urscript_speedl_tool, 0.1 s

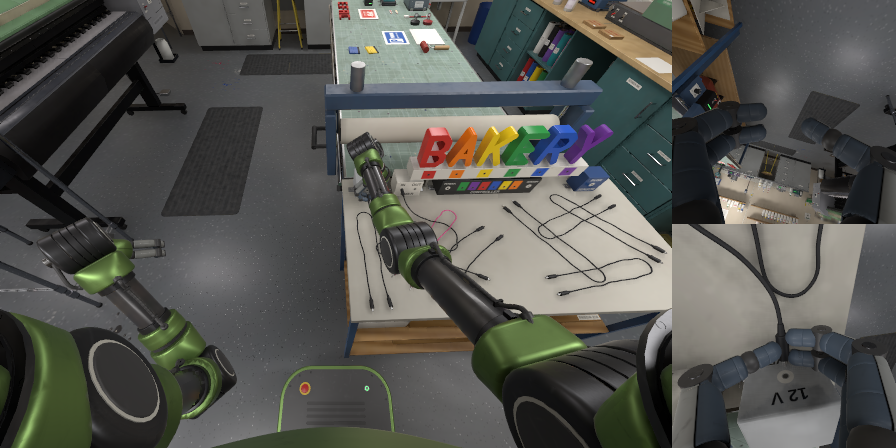R 117 717 612, -14 99 1, -99 -14 -6, 4, tips 0 -11 127, 12 10 130, -12 10 131. L -482 586 318, 11 87 48, -98 19 -11, 31, tips 0 25 130, 12 -24 131, -12 -24 131. Base. Head 0 55. Camera 750, 0 82 57, 100 0 0

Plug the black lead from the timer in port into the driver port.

speedl(in_tool([-0.040, -0.003, -0.001, 0.01, 0.07, 0.10]), a=5) # right
rq_move(255) # right
set_thumb([0.000, 0.000, 0.000]) # right
set_index([0.000, 0.000, 0.000]) # right
set_middle([0.000, 0.000, 0.000]) # right
speedl(in_tool([0.000, 0.000, 0.000, 0.00, 0.00, 0.00]), a=5) # left
rq_move(191) # left
set_thumb([0.000, 0.000, 0.000]) # left
set_index([0.000, 0.000, 0.000]) # left
set_middle([0.000, 0.000, 0.000]) # left
set_base([0.000, 0.000, 0.00])
set_head([0.00, 0.00])
